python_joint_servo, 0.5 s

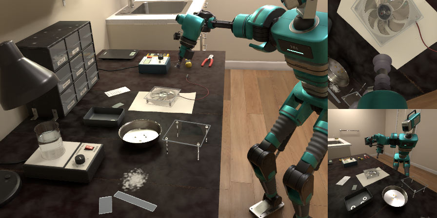R joints 111 77 -63 115 -107 93 -61, 435 -318 154, 37 -16 -91, -93 -13 -36, 40. Torso joints 322. Camera 1144 659 625, -47 -74 -48, -82 56 -5
arm.servo_j([1.930, 1.337, -1.108, 2.000, -1.860, 1.619, -1.064])
arm.gripper.move(0.040)
torso.move(0.322)

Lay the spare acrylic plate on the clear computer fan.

finish()
